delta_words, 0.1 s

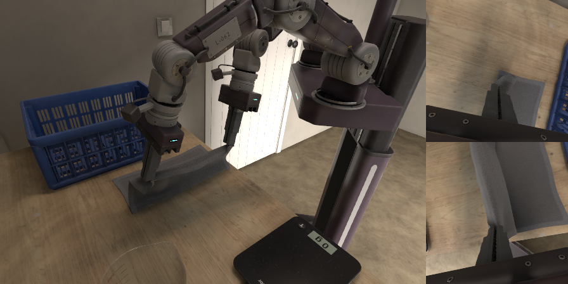R 55 371 618, -17 96 -21, -61 6 79, 3. L -141 371 459, -28 96 -2, -61 -16 78, 2. Camera 1378, 1 52 85, 100 -2 0

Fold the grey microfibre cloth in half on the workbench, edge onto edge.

R right 25 down 11 near 31 tipnear 1 ccw 8 tipleft 2 close 3 L right 26 down 11 near 28 tipnear 1 tipright 3 close 2
